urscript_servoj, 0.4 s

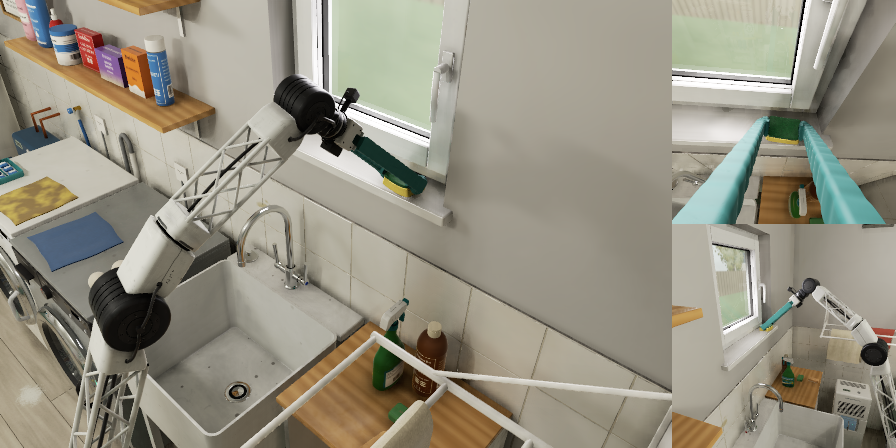R joints 14 17 40 7 77 -8, 989 -182 567, 73 -5 -68, -7 -100 0, 78. Torso joints 99. Camera -10 -897 1300, 59 55 -59, 68 -73 0
servoj([0.2482, 0.2926, 0.6903, 0.1306, 1.3464, -0.1471])
rq_move(150)
set_torso([0.099])

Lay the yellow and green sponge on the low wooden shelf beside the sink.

servoj([0.2853, 0.1302, 0.9044, 0.1407, 1.3031, -0.1654])
rq_move(151)
